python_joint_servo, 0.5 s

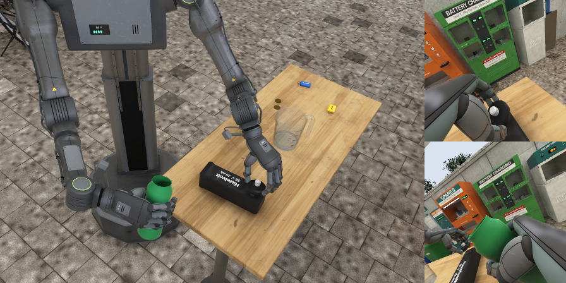R joints 49 -5 47 75 -65 -10, 723 155 164, -44 80 -40, 85 52 11, 19, tips 18 34 145, 25 75 147, 5 67 147, -15 74 143, -33 97 129. L joints 19 29 109 6 -91 53, 666 442 124, 18 -10 -98, -74 -67 -7, 53, tips 17 -21 148, 26 -92 149, 5 -91 149, -15 -83 145, -33 -86 130. Torso joints 887. Camera 1357 141 1042, -69 14 -71, 14 99 6
right.servo_j([0.858, -0.088, 0.814, 1.303, -1.142, -0.171])
right.gripper.move(0.019)
right.move_thumb(0.018, 0.034, 0.145)
right.move_index(0.025, 0.075, 0.147)
right.move_middle(0.005, 0.067, 0.147)
right.move_ring(-0.015, 0.074, 0.143)
right.move_little(-0.033, 0.097, 0.129)
left.servo_j([0.340, 0.513, 1.894, 0.113, -1.592, 0.926])
left.gripper.move(0.053)
left.move_thumb(0.017, -0.021, 0.148)
left.move_index(0.026, -0.092, 0.149)
left.move_middle(0.005, -0.091, 0.149)
left.move_ring(-0.015, -0.083, 0.145)
left.move_little(-0.033, -0.086, 0.130)
torso.move(0.887)

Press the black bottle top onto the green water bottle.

right.servo_j([0.859, -0.089, 0.818, 1.286, -1.141, -0.168])
right.gripper.move(0.004)
right.move_thumb(0.020, 0.071, 0.132)
right.move_index(0.024, 0.063, 0.144)
right.move_middle(0.006, 0.060, 0.145)
right.move_ring(-0.015, 0.068, 0.142)
right.move_little(-0.033, 0.096, 0.129)
left.servo_j([0.444, 0.324, 1.988, 0.087, -1.642, 0.775])
left.gripper.move(0.038)
left.move_thumb(0.023, -0.068, 0.132)
left.move_index(0.024, -0.062, 0.141)
left.move_middle(0.005, -0.073, 0.144)
